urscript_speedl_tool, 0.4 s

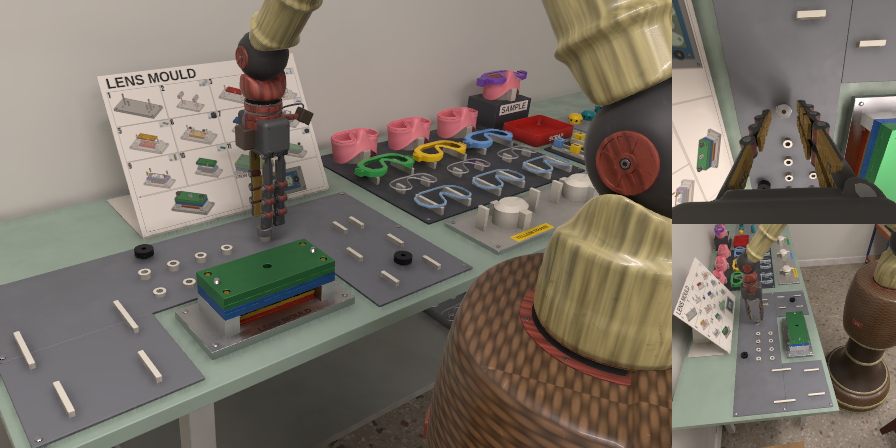R -106 514 1042, 0 100 0, 60 -1 -80, 40. Base. Camera 573, 2 46 89, 100 -4 0

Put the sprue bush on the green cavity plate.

speedl(in_tool([-0.001, -0.002, 0.037, 0.00, 0.00, 0.00]), a=5)
rq_move(177)
set_base([0.000, 0.000, 0.000])
